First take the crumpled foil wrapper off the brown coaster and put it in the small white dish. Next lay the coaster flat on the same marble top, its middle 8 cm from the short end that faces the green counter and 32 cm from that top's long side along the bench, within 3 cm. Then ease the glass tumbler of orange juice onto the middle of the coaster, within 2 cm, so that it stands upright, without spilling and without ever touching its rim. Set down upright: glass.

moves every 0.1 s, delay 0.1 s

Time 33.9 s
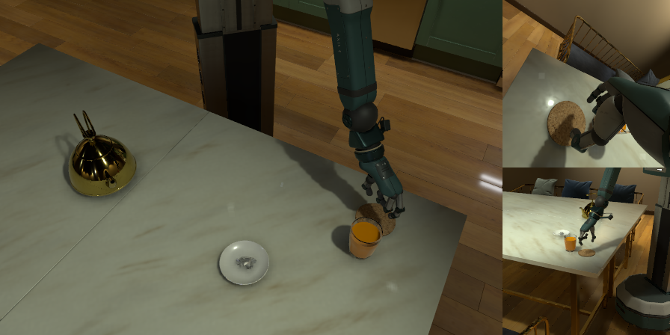C548 R579715413500600500552500414041t515508617i515586619m506543574e538586473

R499508500
hold
hold
R500500500
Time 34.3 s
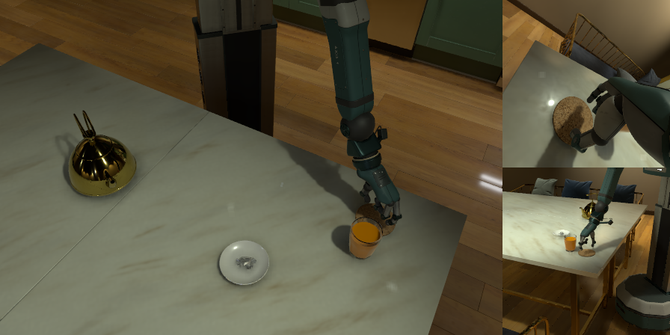C548 R579720413500600500552500414041t515508617i515586619m506543574e538591473

hold
Rt500498502i501503502m500500504
Rt502492505i502510505m499502520
Rt501486506i504515506m498522542
Rt496484504i505512504m498555544
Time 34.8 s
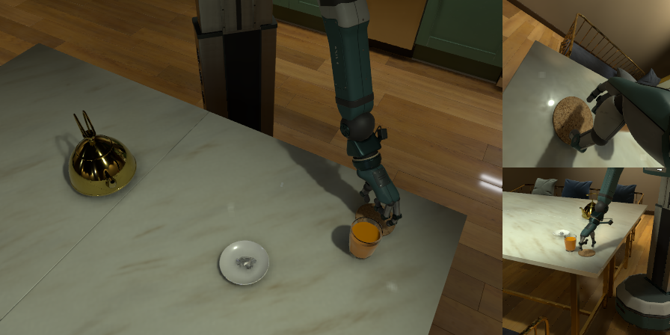C548 R579720413500600500552500414047t516505620i516591621m506543582e538591473

Rt499489501i504508500m499553527
Rt500494499m500537507
Ri501502499m500517499
Rm500508499
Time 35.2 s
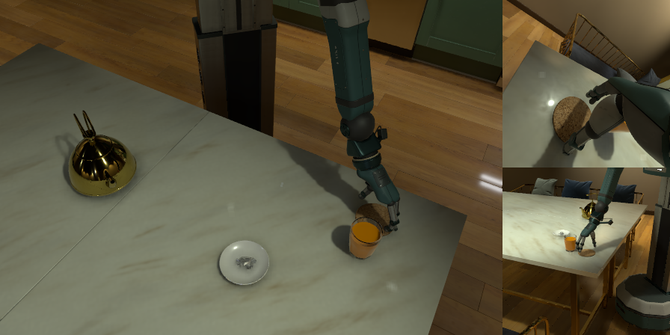C548 R579720413500600500552500414096t515489623i520602625m504598626e538591473

hold
hold
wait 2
R500506500
R501512500
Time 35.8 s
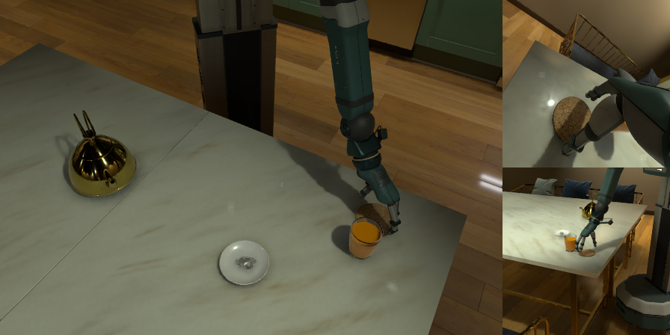C548 R579721413500600500552500414096t515488623i521601626m504606625e538591473

R501513499
R500511500
R500507500
hold
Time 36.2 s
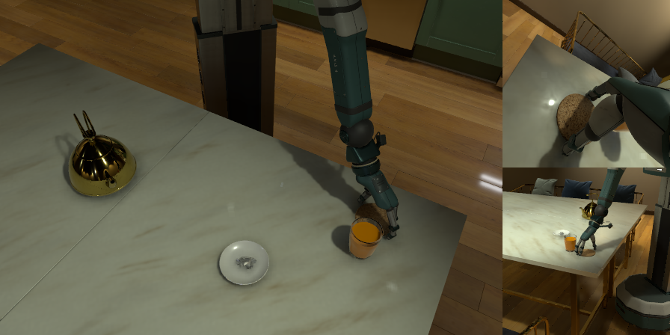C548 R579726413500600500552500414096t515488623i521602626m504606625e538597474

hold
Rt500509502i500498500m500494501
hold
Rt500505501i500500499m500494500
Rt500503501i500505499m500495500
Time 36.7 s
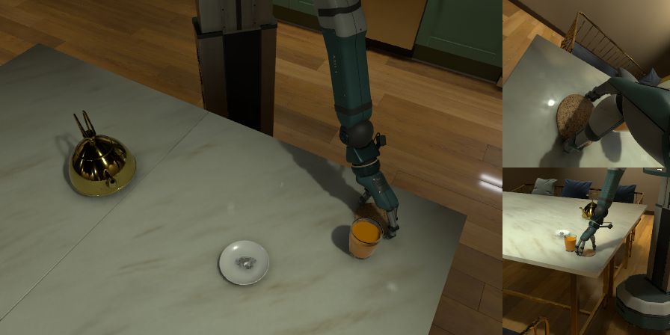C548 R579726413500600500552499414094t515491624i521599626m504602626e538597474

Rt500504501i500504499m500501500
Rt500507501i500502499
Rt500507501m500501500
Rt500505501m500499500
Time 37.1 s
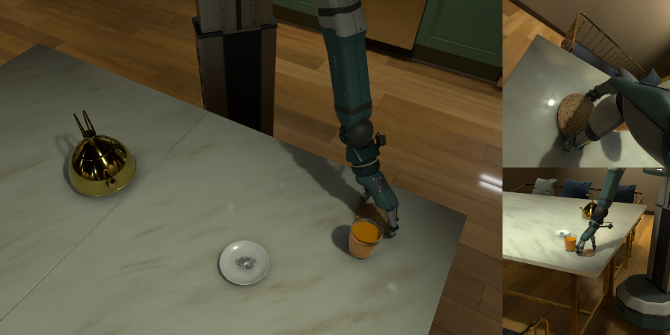C548 R579726413500600500552500414094t515493624i521602625m504602625e538597474

hold
hold
R498501503
R495501507
R490500514
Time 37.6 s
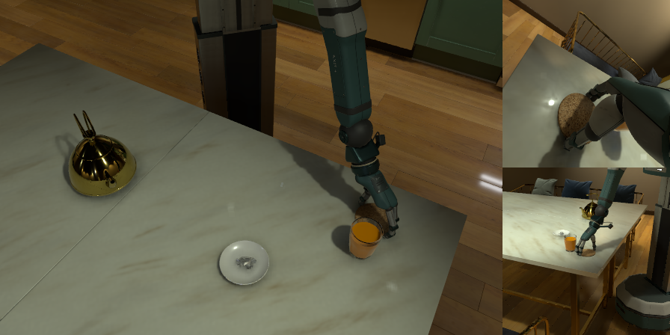C548 R579726414500600500552500414094t515494624i521603625m504603625e538597474

R485500521
R480501527
R477501531501501500500
R476501532t500502500i500498501
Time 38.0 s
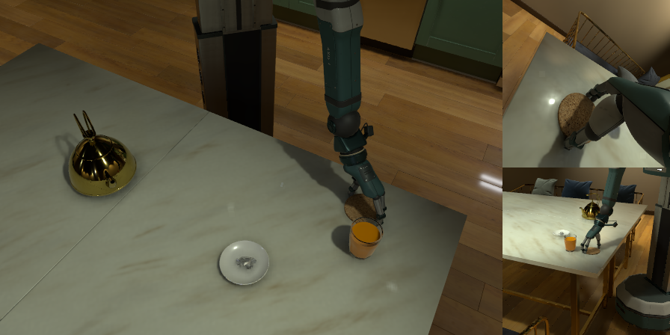C548 R572726423500600499551499414093t515495624i521603625m504603625e538592473

R477501532
R479501529500501500500
R482501524
R487501517
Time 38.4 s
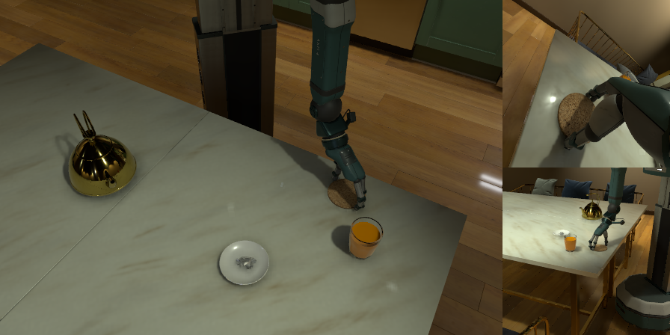C548 R562726435500600499550499413093t515495624i521603625m504603625e537587472

R492501511
R496501505
R498501502t500501501
R499500500t500501500i500499500m500499500
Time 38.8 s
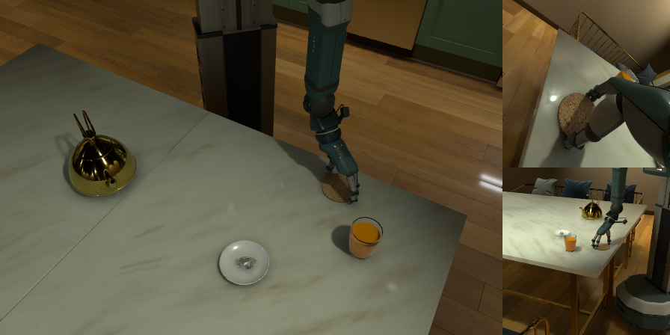C548 R560726439500600499550499413093t515495624i521603625m504603625e536586472

R499498500t500499500i500501500m500501500
R499494500t500497500i500503499m500504500
R500489500t500495499i500503499
R500487500t500494498
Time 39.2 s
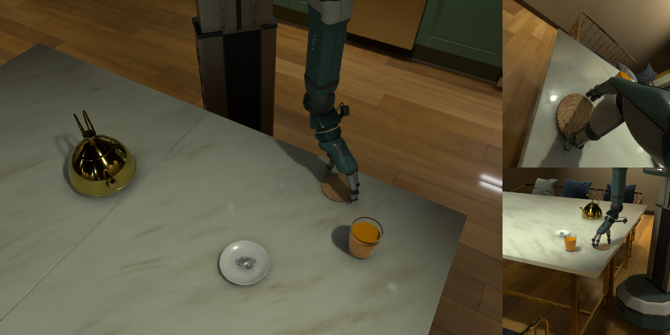C548 R559724439500600500550500413096t515492624i521605624m504605625e536584472

R500489500t500496499
R500494500
hold
hold
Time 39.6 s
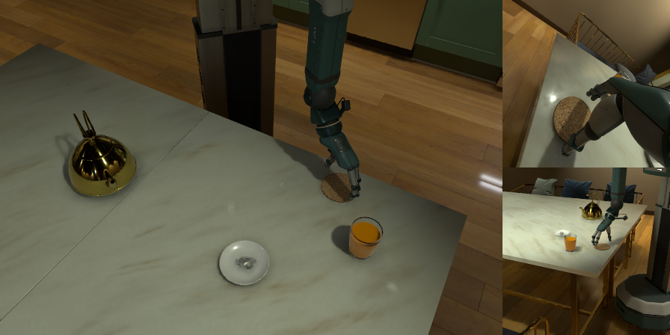C548 R559720439500600500550500413096t515488623i521606624m504607625e536580472

hold
R500494500
R499487499500501500500
R495481494500505497500
R492479489499509494500
